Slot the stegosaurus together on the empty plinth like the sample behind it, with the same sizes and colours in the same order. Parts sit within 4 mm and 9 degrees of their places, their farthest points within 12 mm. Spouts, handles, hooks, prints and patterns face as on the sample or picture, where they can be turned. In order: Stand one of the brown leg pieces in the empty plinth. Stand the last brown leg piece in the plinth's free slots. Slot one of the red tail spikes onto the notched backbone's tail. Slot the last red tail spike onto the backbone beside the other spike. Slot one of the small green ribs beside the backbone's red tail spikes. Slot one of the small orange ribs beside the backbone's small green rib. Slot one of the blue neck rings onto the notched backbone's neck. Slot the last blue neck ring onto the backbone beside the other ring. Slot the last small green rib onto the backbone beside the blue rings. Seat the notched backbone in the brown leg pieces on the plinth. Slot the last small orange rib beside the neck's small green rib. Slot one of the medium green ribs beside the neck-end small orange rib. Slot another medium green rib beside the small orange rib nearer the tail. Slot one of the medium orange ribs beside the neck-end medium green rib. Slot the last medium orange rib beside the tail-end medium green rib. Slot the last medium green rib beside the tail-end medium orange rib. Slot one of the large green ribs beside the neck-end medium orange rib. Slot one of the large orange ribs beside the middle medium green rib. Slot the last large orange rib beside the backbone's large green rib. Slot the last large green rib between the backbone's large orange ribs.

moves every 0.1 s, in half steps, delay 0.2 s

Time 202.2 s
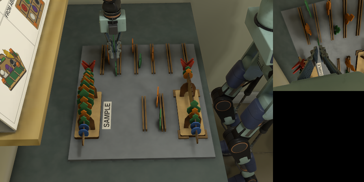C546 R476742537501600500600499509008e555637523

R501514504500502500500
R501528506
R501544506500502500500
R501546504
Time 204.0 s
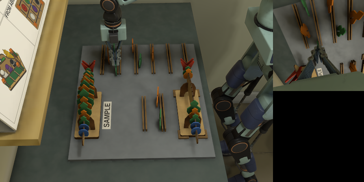C546 R476753538501600500600499507003e552642524

R500478500e507492493
R509460494500494500500
R526448487500484500500
R539444482500474500500
R547450478500466498500
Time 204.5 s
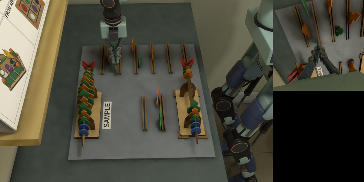C546 R478747538501600500599499511003e556637522

R552460475502462498500
R554468473502462498500
R557470470500462498500
R558470472500464498500
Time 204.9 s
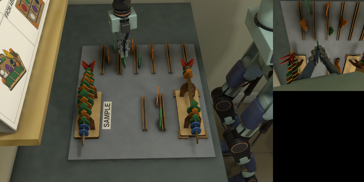C546 R488737533500600500593500536003e566624520

R558472474500464498500
R559474470500462498500
R559476470500462498500
R560476472502464498500
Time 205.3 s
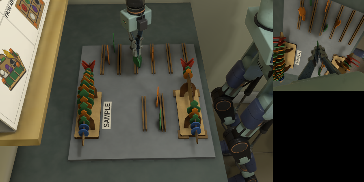C546 R501730527501600500579499561003e577613521

R558476472500464498500
R559474470499462496500
R560476472499462496500
R560478472500464498500
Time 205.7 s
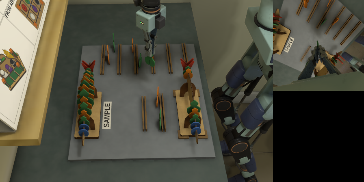C546 R514725520501600500559499581003e587605523

R559478470500462498500
R559478470500462498500
R559482470500464498500
R561484469500464498500
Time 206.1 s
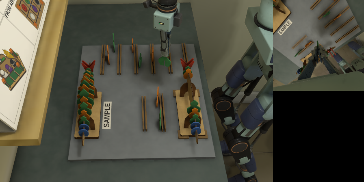C546 R527720514502600501533499594003e597599527

R563492469500464498500
R560504472500466498500
R547516478502476498500
R526526487500488498500
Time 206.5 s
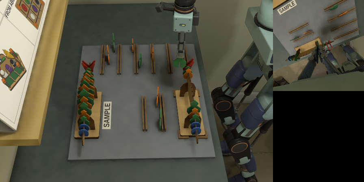C546 R541717507502600501506499600003e606595531

R509524496500496500500
R500512500
hold
hold
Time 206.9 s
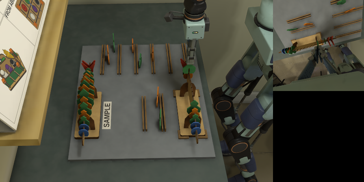C546 R546722505503600502497498600003e606595530

hold
R500502500
R502504500
R502506500
R502506500
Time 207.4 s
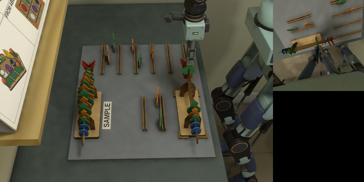C546 R546722505502600502498499600003e605595529

R502508502
R502510502
R500510500
R500510500
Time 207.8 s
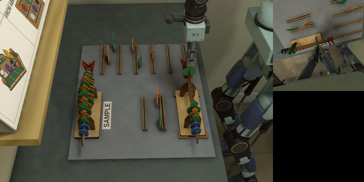C546 R546724505503600501498499600003e605595529

R500512500
R500512500
R500512500
R500512500
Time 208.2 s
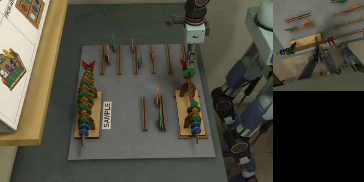C546 R546726505503600501498499600003e604596528

R500512500
R500512500
R500512500e496504489
R500512500e496504489
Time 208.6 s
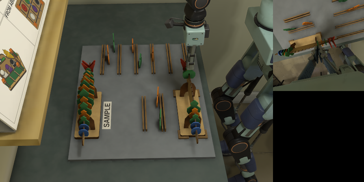C546 R546728505503600501498499600003e603597527

R500512500e494504493
R500512500e495506495
R500512500e495506495
R500514500e493504495
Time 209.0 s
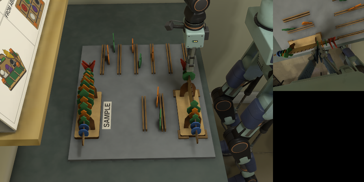C546 R546731505503600501498499600003e602598525

R500514500e493504493
R500512500e495504495
R500512500e495504495
R500512500e495504495
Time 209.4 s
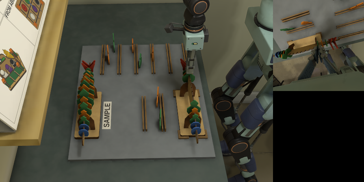C546 R546733505503600501498499600003e600598524

R500508500e495502497
R500504500500500498500e498502498
hold
hold
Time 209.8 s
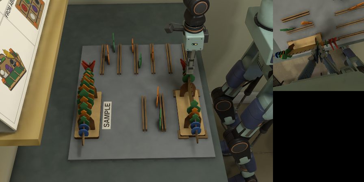C546 R546733505503600501498499600003e600598524

hold
R502502500500500500510
R502500500500500500503
R500488500
R498474502
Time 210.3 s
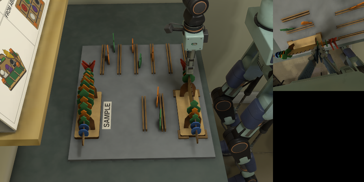C546 R546733505503600501498499600009e600599524

R493466507500502500500
R487466517500506500500
R473476536500516500500
R461488551500528500500
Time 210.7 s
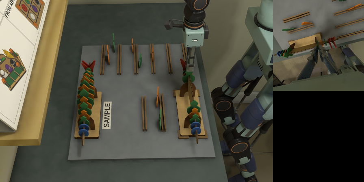C546 R545728506503600501499499600008e603596527

R458500555500534500500
R457504558502536502500
R457506558502536502500
R458508555500538500500
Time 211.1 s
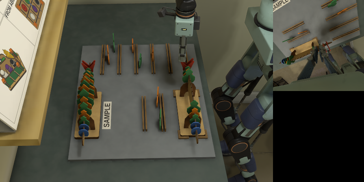C546 R537726517503600500520499598008e599597529

R458510555500536502500
R458510555500536502500
R458510555500536502500
R457510558502536502500
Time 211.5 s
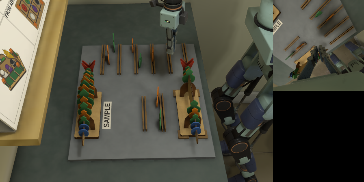C546 R528727529503600500546499589008e592600529

R458510555502536502500
R458510555500536502500
R458510555500536502500
R458510555500536502500e459528498
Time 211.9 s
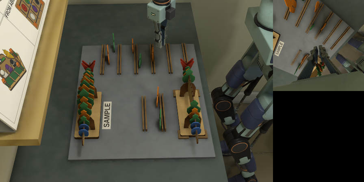C546 R519730541502600500569498572008e583605529

R458512555500536502500
R460512553500536502500
R458512555500536502500
R458512555500536502500
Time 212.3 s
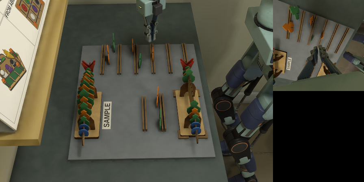C546 R510732553501600500586499551008e574611530

R458516555502536502500
R458518555500536500500
R460522553500534502500
R463524550500532502500
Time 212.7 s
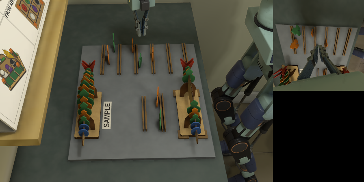C546 R501735565501600500597499525008e565619534

R473526536500520502500
R484524522500508502500
R493512507
hold
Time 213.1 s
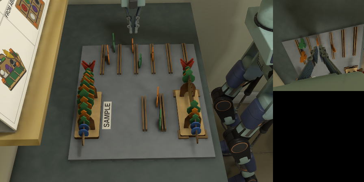C546 R493741575501600500600499506008e558626537

R500500498
R500500498502500500500
R500500500
R500500500500500500500
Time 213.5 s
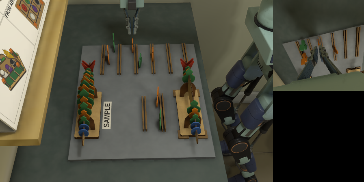C546 R493742575500600500600500506008e558626537

R500502500500500500512
R502510500
R502522498
R502538498
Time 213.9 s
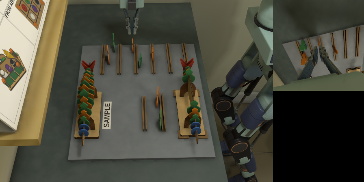C546 R493742575501600500600499506010e557627537

R504548497500498500500
R502542500
R500528500
R500514500
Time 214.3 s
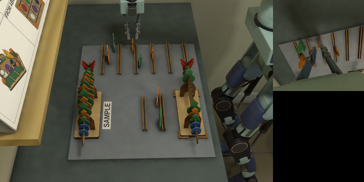C546 R494750575501600500600499506020e555631537

hold
hold
hold
R500500500500500500480
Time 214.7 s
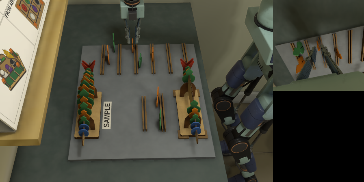C546 R494753575501600500600499506020e554632537

hold
hold
hold
hold
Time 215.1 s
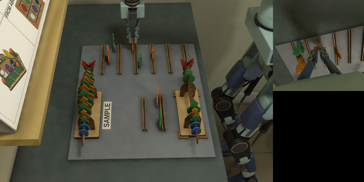C546 R494753575501600500600499506003e554632537

hold
R498496500
R498486500
R502470498
R509448484500492500500
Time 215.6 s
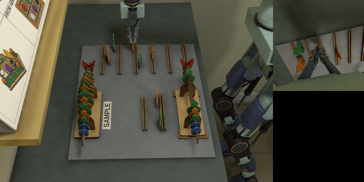C546 R493752575501600500600499506003e555631537

R516434468500484500500
R526436448500474498500
R535448432500468498500e551452467
R539460421500464498500e553456467
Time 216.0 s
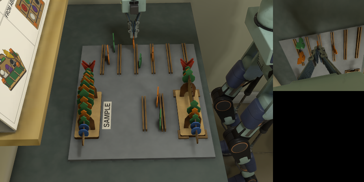C546 R496741570500600500599500515003e562621534

R541468420500464498500e550462474
R543474418497464496500e550464476
R543480418497464496500
R542482416500464498500
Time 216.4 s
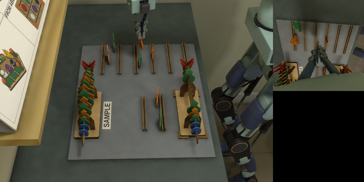C546 R505732553500600500591500541003e574612528

R542482416500464498500
R542482416500464498500
R542482414500464498500
R542482416498464498500
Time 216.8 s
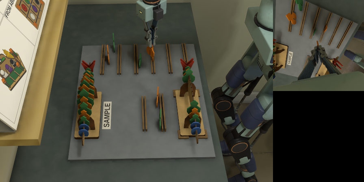C546 R514728535502600500576499565003e585606524

R542482416498464498500
R544482416500466498500
R544482414500464498500
R544482414498464498500
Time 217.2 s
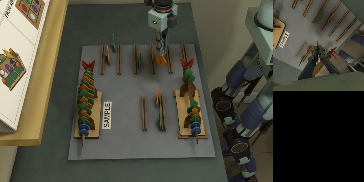C546 R523724516502600500556499583003e594602522

R543484418498464498500
R542484416500464498500
R542484414500464498500
R544486414498464498500
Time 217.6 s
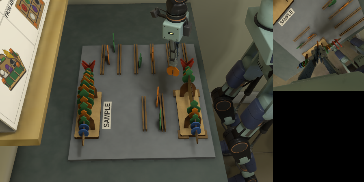C546 R533720498503600500531499595003e600600520

R544490416498464498500
R541498420498470498500e515506474
R535508432500478498500
R522516457500490500500
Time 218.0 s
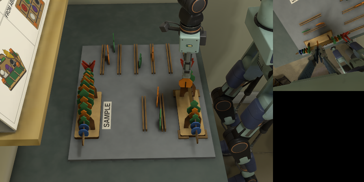C546 R542717479503600501505499600003e604601516

R509518482
R503512495498500500500
hold
hold
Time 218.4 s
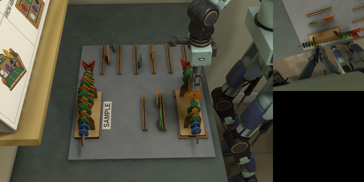C546 R547721471504600501498499600003e604602513

hold
R498502500
R498504500
R498508500
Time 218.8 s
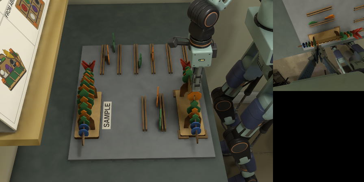C546 R547721471503600501498499600003e604602513

R498510500502500502500
R500512500
R500512500500500500500
R500510502
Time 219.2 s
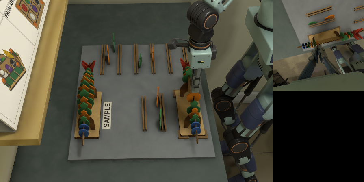C546 R546723471503600502498498600003e603603511

R500512502
R502514500
R500514500
R500512500
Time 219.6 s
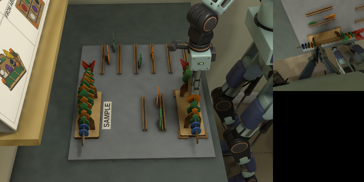C546 R546725471503600501498499600003e603603511

R500512500
R500512500
R500512500
R500512500
